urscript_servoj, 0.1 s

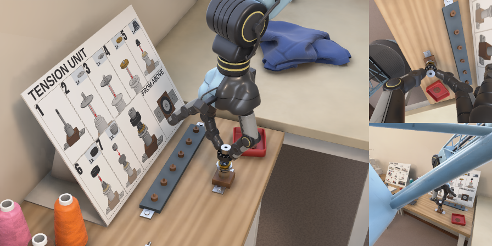R joints 59 60 69 120 109 -59 -98, 614 -80 98, 1 -1 -100, 84 -54 1, 19, tips 0 -22 176, 30 124 157, 0 20 178, -30 123 159. Torso joints 480. Camera 532 808 778, 15 -80 -58, -98 -20 2
servoj([1.0368, 1.0404, 1.2119, 2.0896, 1.9054, -1.0318, -1.7082])
rq_move(223)
set_thumb([0.000, -0.022, 0.176])
set_index([0.030, 0.124, 0.157])
set_middle([0.000, 0.020, 0.178])
set_ring([-0.030, 0.123, 0.159])
set_torso([0.480])

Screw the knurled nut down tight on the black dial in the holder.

servoj([1.0446, 1.0597, 1.2288, 2.0900, 1.8884, -1.0501, -1.8824])
rq_move(249)
set_thumb([0.000, -0.020, 0.175])
set_index([0.030, 0.122, 0.159])
set_middle([0.000, 0.017, 0.177])
set_ring([-0.030, 0.124, 0.158])
